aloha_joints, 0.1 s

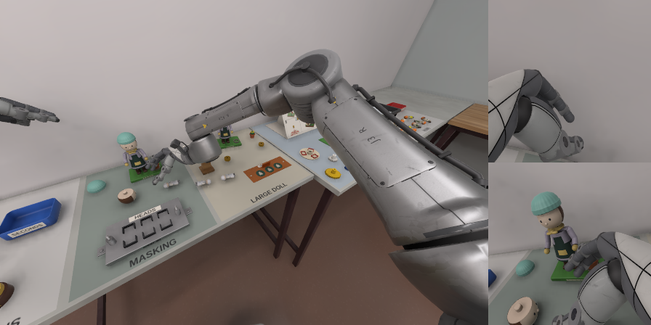R joints 108 20 -110 76 -138 -5 -38, 618 252 61, -32 74 -59, 92 40 0, 67, tips 12 9 134, 26 93 135, 6 93 135, -11 44 72. L joints 67 109 -68 120 58 -29 123, 650 468 270, 58 -59 -57, -71 -70 1, 12, tips 15 -31 134, 17 -71 136, 7 -47 80, -10 -44 71. Torso joints 552. Base. Camera 140 -8 463, 77 -10 -62, -13 -99 0
[1.172, 1.897, -1.179, 2.086, 1.008, -0.512, 2.145, 0.12, 0.015, -0.031, 0.134, 0.017, -0.071, 0.136, 0.007, -0.047, 0.080, -0.010, -0.044, 0.071, 1.893, 0.352, -1.919, 1.335, -2.413, -0.085, -0.660, 0.65, 0.012, 0.009, 0.134, 0.026, 0.093, 0.135, 0.006, 0.093, 0.135, -0.011, 0.044, 0.072, 0.552, 0.000, 0.000, 0.000]

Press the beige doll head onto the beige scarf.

[1.172, 1.897, -1.179, 2.086, 1.009, -0.513, 2.145, 0.12, 0.015, -0.031, 0.134, 0.016, -0.071, 0.136, 0.007, -0.047, 0.080, -0.010, -0.043, 0.070, 1.906, 0.282, -1.965, 1.247, -2.452, -0.246, -0.626, 0.64, 0.012, 0.009, 0.134, 0.026, 0.092, 0.135, 0.006, 0.092, 0.135, -0.011, 0.043, 0.072, 0.552, 0.000, 0.000, 0.000]
